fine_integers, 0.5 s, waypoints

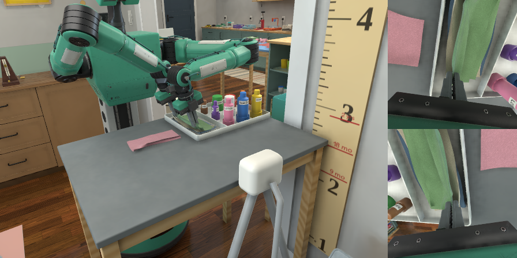R 323 117 50, -1 27 -96, 0 -96 -27, 3. L 471 120 48, 0 27 -96, -1 96 27, 3. Base. Camera 1348 -435 489, -77 48 -41, 55 83 -5
32302,11727,5003,-28705,26,84,253,47135,12010,4849,207,-31114,-4259,296,0,0,0

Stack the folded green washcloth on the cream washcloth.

32198,11233,3816,-28363,-23,24,526,47148,11558,3674,221,-31021,-4778,538,1,17,2
